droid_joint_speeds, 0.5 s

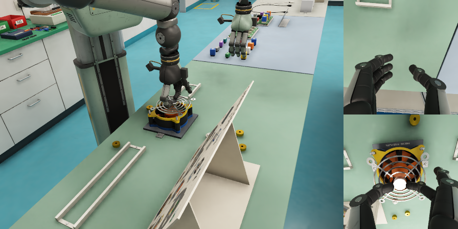R joints 97 6 -110 109 -69 0 78, 392 24 90, -1 0 -100, -41 91 0, 23, tips 0 -23 130, 23 79 145, 0 18 131, -23 89 140. L joints 123 81 -126 129 -84 3 70, 369 395 163, 0 -2 -100, -41 91 -2, 36, tips 0 28 145, 23 -26 147, 0 -26 146, -23 -26 147. Torso joints 757. Base. Camera 1059 -462 573, -68 49 -54, 62 78 -8

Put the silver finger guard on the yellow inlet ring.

[-0.01, 0.02, 0.00, 0.07, 0.00, -0.04, 0.05, 0.94, 0.000, 0.000, 0.000, 0.000, 0.000, 0.000, 0.000, 0.000, 0.000, 0.000, 0.000, 0.000, 0.00, 0.00, 0.00, 0.00, 0.00, 0.00, 0.00, 0.71, 0.000, 0.000, 0.000, 0.000, 0.000, 0.000, 0.000, 0.000, 0.000, 0.000, 0.000, 0.000, 0.000, 0.000, 0.000, 0.000]
